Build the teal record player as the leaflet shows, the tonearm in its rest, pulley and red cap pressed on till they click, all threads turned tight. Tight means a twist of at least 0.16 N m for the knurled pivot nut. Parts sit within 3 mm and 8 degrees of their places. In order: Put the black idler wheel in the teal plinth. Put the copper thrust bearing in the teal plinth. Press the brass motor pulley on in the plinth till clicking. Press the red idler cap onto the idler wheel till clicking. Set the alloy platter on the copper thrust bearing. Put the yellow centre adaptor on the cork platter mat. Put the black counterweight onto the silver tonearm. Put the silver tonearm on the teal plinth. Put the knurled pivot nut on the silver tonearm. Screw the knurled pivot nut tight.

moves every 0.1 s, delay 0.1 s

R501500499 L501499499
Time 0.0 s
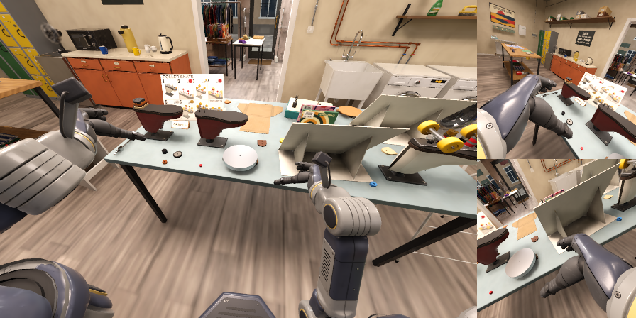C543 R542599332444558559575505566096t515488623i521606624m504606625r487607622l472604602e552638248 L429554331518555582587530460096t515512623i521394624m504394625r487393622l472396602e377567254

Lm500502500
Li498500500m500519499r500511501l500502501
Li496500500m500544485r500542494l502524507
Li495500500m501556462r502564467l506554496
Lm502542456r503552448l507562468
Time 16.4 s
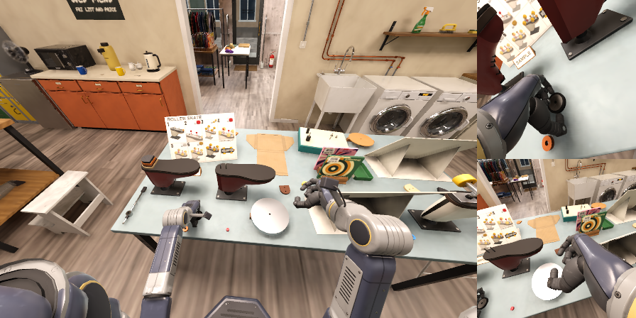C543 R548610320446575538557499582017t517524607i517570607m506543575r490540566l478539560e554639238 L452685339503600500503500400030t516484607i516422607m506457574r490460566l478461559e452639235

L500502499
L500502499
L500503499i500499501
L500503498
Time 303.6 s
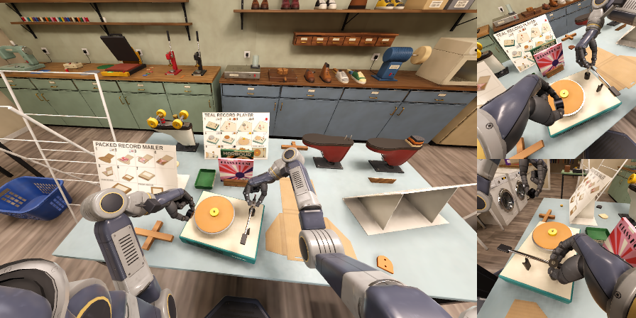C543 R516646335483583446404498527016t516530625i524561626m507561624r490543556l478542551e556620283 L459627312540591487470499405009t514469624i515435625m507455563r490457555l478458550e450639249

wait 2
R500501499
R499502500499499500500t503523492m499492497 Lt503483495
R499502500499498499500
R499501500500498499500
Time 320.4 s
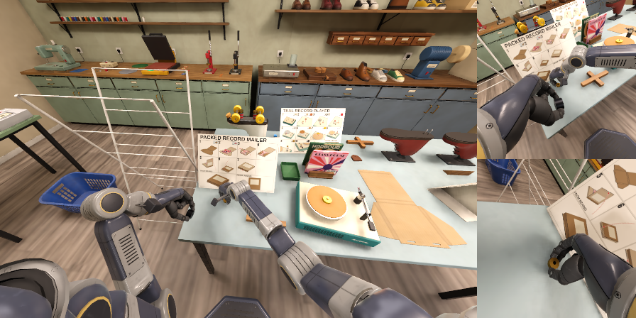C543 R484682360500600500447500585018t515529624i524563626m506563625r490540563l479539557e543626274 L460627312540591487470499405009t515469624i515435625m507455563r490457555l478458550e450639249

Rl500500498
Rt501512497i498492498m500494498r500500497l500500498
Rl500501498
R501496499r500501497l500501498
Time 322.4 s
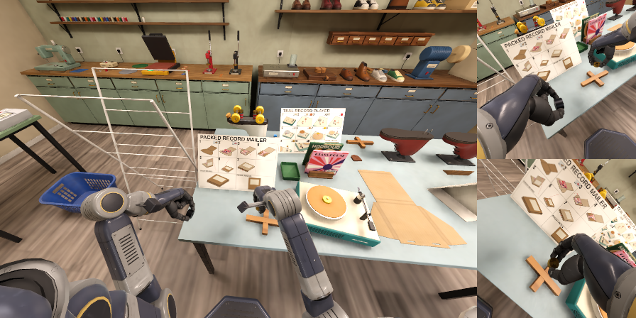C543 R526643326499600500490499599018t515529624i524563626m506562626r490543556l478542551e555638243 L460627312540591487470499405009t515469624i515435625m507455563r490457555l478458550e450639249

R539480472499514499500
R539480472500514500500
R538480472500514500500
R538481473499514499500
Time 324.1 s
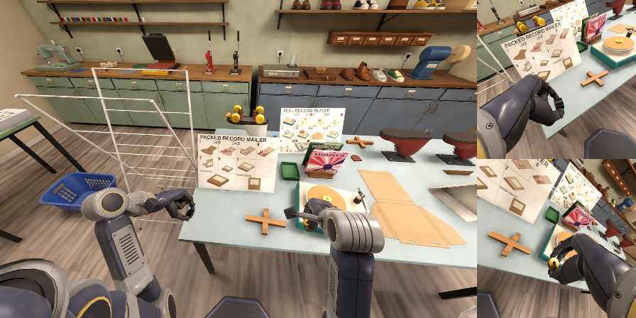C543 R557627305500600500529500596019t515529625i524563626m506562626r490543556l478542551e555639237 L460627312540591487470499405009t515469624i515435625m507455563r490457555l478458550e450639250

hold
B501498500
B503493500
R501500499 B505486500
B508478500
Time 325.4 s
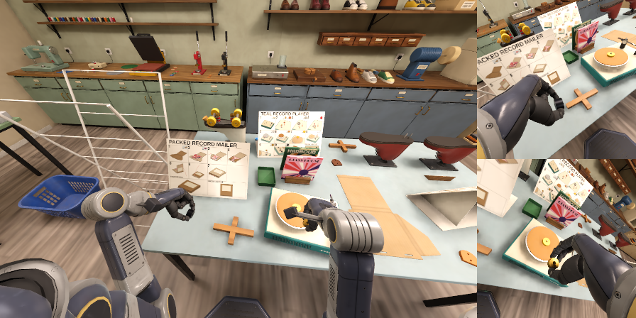C543 R557627305500600500529500596019t515529625i524563626m506562626r490543556l478542551e556639237 L460627312540591487470500405009t515469624i515435625m507455563r490457555l478458550e450639250

B524435500
B525434500
B524434500
B524436500
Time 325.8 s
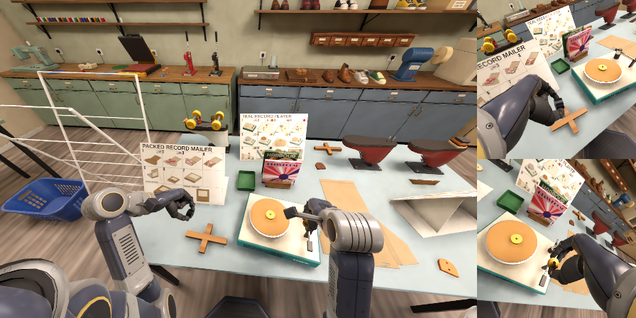C543 R557627305500600500529500596019t515529625i524563626m506562626r490543556l478542551e555639237 L459627312540591487470499405009t515469624i515435625m507455563r490457555l478458550e450639249

B523438500
B522441500
B520445500
Rt502514496 B519449500
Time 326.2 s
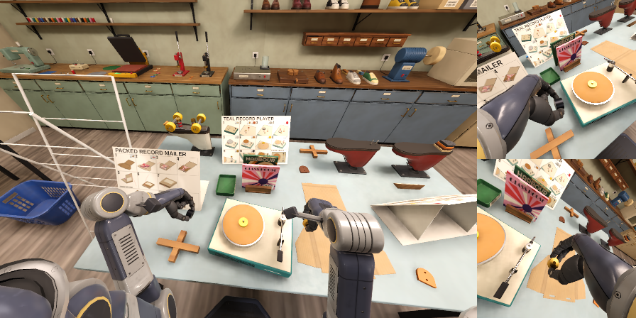C543 R557627305500600500529500596019t515529625i524563626m506562626r490543556l478542551e552639236 L459627312540591487470499405009t515469624i515435625m507455563r490457555l478458550e446639248

B517454500
B514460500
B512467499
B510475500
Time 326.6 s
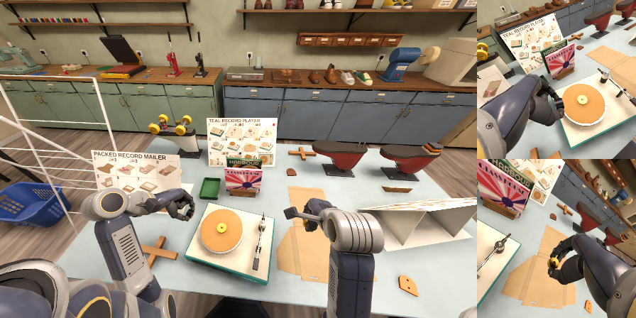C543 R557627305500600499529501596018t515529625i524563626m506562626r490543556l478542551e552639236 L459627312540591487470499405009t515469624i515435625m507455563r490457555l478458550e447638249

B507482500
B504489500
hold
hold
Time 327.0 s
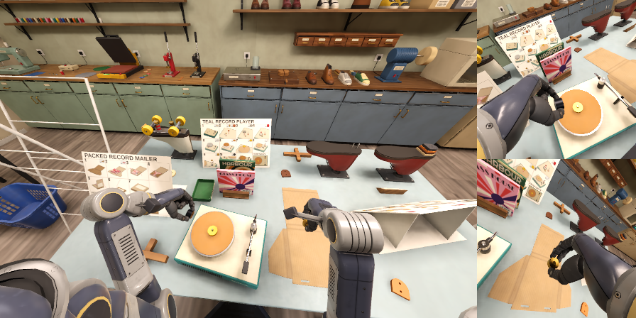C543 R557627305500600500529500596018t515529625i524563626m506562626r490543556l478542551e555639236 L459627312540591487470499405009t515469624i515435625m507455563r490457555l478458550e449639249

R494500500500496500500
R491502501500491500500
R489503503500487500500
R487504504500484500500
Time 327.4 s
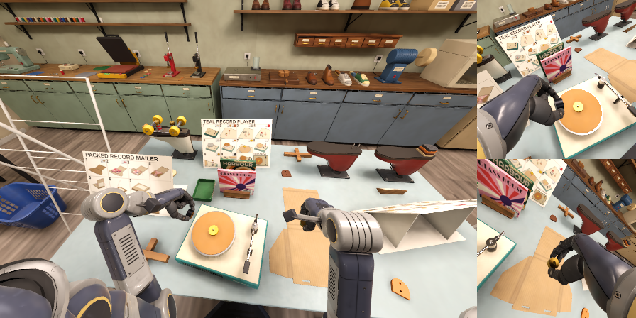C543 R555627305500600499520500598019t515529625i524563626m506562626r490543556l478542551e556639236 L460627312540591487470500405009t515469624i515435625m507455563r490457555l478458550e451639250

R484504503500483500500
R483504503500483501500t501514496i498491497m500496499
R482504503500482501500
R483504503500482500500
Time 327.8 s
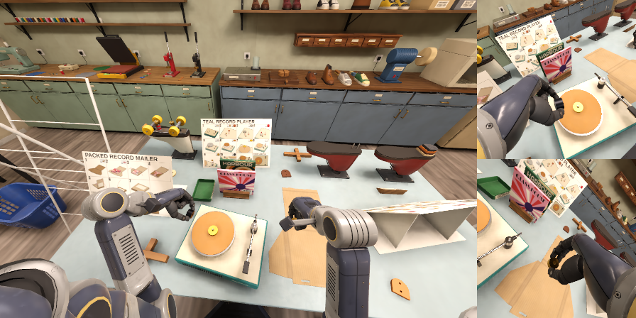C543 R546630308500600499490501600019t515529625i524563626m506563626r490543556l478542551e555639236 L460627312540591487470499405009t515469624i515435625m507455563r490457555l478458550e450639250

R483504504500482500500
R484505504500482501500
R484504503501482501500
R484504503501482501500m500494498
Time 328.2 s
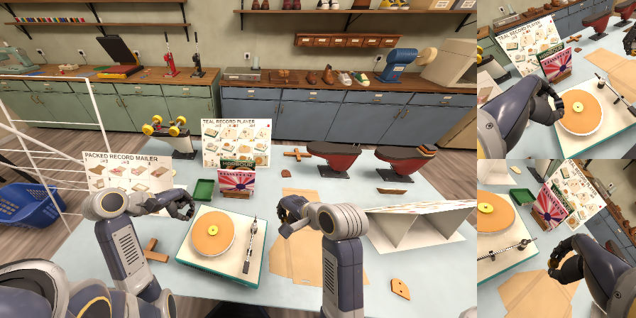C543 R539632309500600499463501593019t515529625i524563626m506563626r490543556l478542551e555639238 L459627312540591487470499405009t515469624i515435625m507455563r490457555l478458550e450639249

R483504503500482500500t501515496
R483504504500482500500
R483504504500482501500
R483504503500482501500
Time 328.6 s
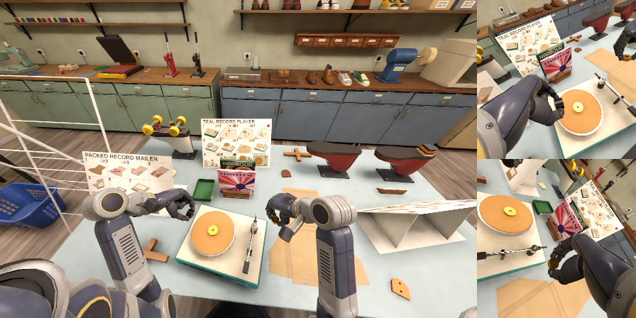C543 R531634311500600499439501579019t515529625i524563626m506563626r490543556l478542551e556639242 L460627312540591487470499405009t515469624i515435625m507455563r490457555l478458550e450639249

R484504503500483500500
R484504503500483500500t502513496m500495498
R483504504500482501500
R483504504500482501500
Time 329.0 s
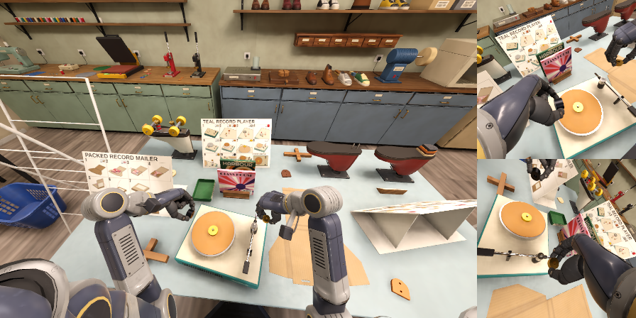C543 R525636313501600499422501563019t515529625i524563626m507563626r490543556l478542551e556638246 L460627312540591487470499405009t515469624i515435625m507455563r490457555l478458550e450639249

R484504504500482500500t501514496
R484505503500483500500t501515496m499494498
R487511502500487500500
R492517501500491500500t502516495i498490497
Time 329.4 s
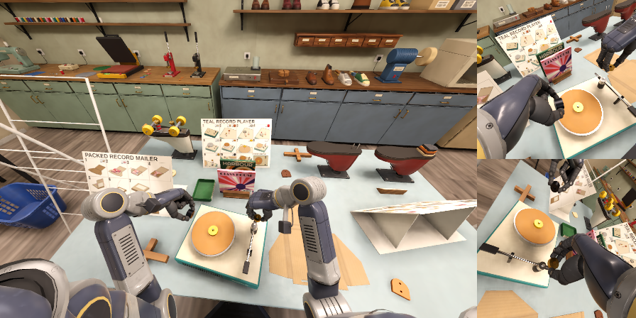C543 R518638315501600499409501540019t515529624i524563626m506562626r490543556l478542551e556637252 L460627312540591487470499405009t515469624i515435625m507455563r490457555l478458550e450639249

R496520499t502517495m500494497
R499519498500499501500t502514496i498491497m500495498
R501512499
Rt501513496
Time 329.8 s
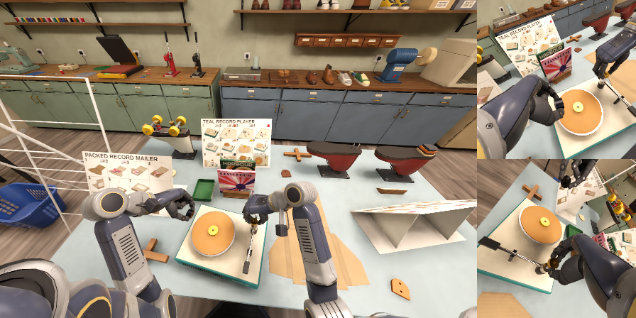C543 R516647315500600498406501535018t515529624i523563626m506562626r490543556l478542551e556637248 L460627312540591487470499405009t515469624i515435625m507455563r490457555l478458550e450639249

Rm500496498
R500499499
hold
R501501498501500500500
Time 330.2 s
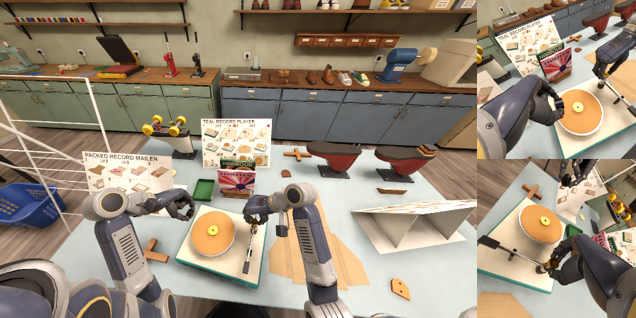C543 R516647315500600498406501535019t515529624i523563626m506562625r490543556l478542551e556638248 L460627312540591487470499405009t515469624i515435625m507455563r490457555l478458550e450639249

R502503498502500500500
R502504499502500500500
R502504499
R501505499501500500500
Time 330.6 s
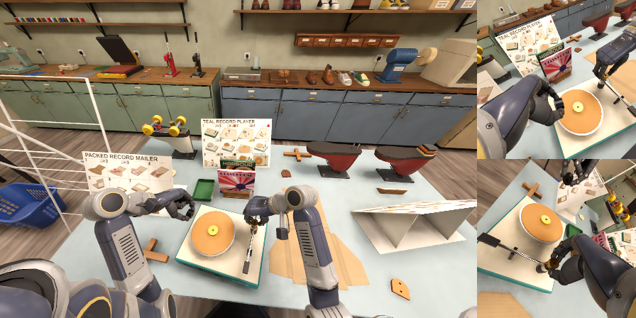C543 R517649315500600500406500535019t515529624i523563626m506562625r490543556l478542551e556638246 L460627312540591487470499405009t515469624i515435625m507455563r490457555l478458550e450639249

R501505499
R501505499
R500504499
R500502499
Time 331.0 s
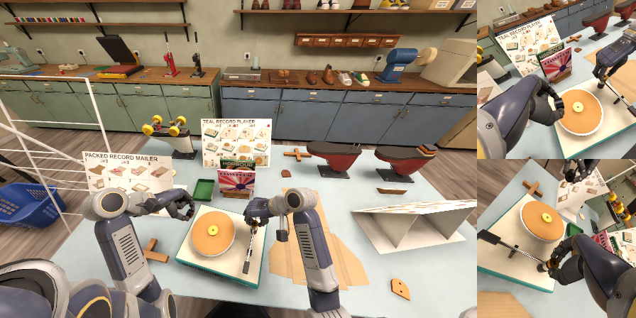C543 R517651315500600501406500535019t515529624i523563626m506562625r490543556l478542551e556638244 L460627312540591487470499405009t515469624i515435625m507455563r490457555l478458550e450639249

hold
hold
R500501499500512500500
R500501499500523500500t501514497i499492498m500496499
R501500499500527500500t501516496
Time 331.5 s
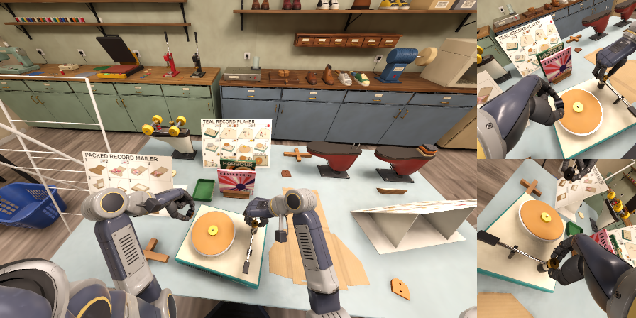C543 R517651315500600501411500546019t514528624i523563625m506562625r490543556l478542551e556639240 L460627312540591487470499405009t515469624i515435625m507455563r490457555l478458550e450639249

R501500499500528500500t502518495i499491497m500494498
R500501499501528500500t502519494i499489496m500493497
R500501499501528500500
R500500499500528500500i498490497
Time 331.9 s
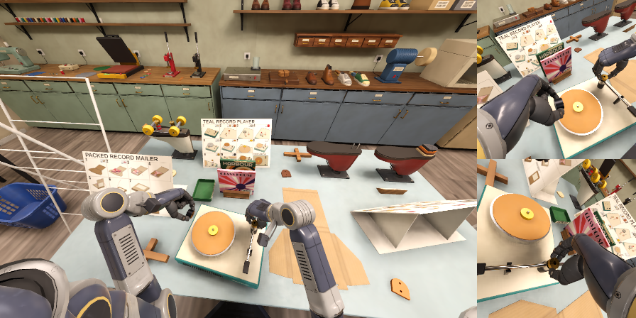C543 R517651315501600501437500578018t513529624i524562625m506562626r490543556l478542551e556639233 L460627312540591487470499405009t515469624i515435625m507455563r490457555l478458550e450639250

R500500499500528500500t504518494
R500500499500528500500
R500500499500526500500
R500500500501516500500
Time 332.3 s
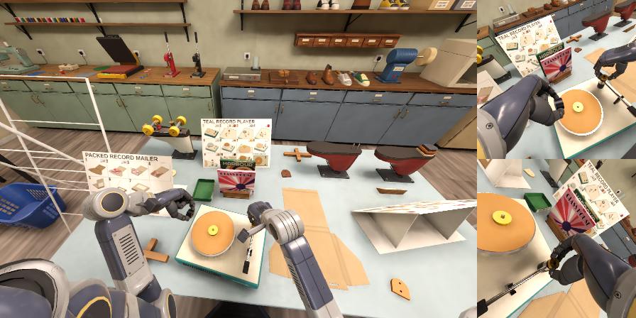C543 R517651315501600500470500595018t514529624i524563625m506563625r490543556l478542551e557639231 L460627312540591487470499405009t515469624i515435625m507455563r490457555l478458550e450639250

Rt503517495i498491497m500494498
Rt504519495i498490497m500493498
hold
Rt503514496i499493498m500495498
